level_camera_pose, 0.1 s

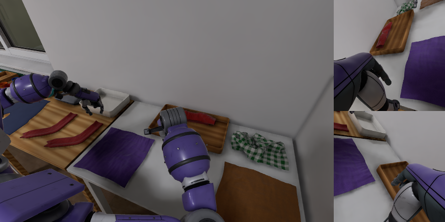R -27 534 498, 0 100 0, -19 0 98, 71, tips 15 -12 123, 15 103 124, 6 44 75, -10 40 66. L -378 536 697, 0 100 0, -96 0 -28, 21, tips 15 -21 124, 15 -72 125, 6 -44 74, -10 -40 66. Base. Camera 1468, -2 61 79, 100 3 0
R493634374500600500481500598071t500500500i500500500m500500500r500500500 L405634424500600500404500472021t500500500i500500500m500500500r500500500 B500500500

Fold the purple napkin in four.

R491635375500600500484500599051t500516502i500489501 L406635423500600500405500468026t500503500i500497500
